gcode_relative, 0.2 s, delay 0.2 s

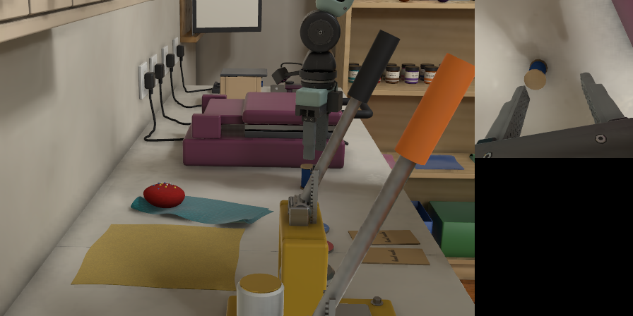R 559 105 74, 0 0 -100, 39 -92 0, 61. Camera -256 1061 406, 71 -65 -27, -68 -74 1

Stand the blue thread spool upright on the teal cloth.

G91 G1 X-0.2 Y3.4 Z-17.5
